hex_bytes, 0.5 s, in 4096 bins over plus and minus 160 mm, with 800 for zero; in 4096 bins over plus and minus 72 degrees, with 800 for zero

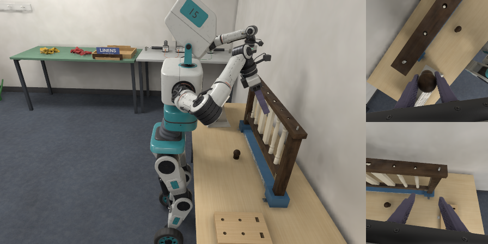R 365 443 939, 50 87 -5, -9 0 -100, 65. L 439 484 1594, -1 100 -2, -71 -2 -70, 44. Base. Camera 958, 1 49 87, 100 -3 0

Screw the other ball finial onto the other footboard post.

8008008008008008007D4A2E56671C80F7EA7FCBC7800800800
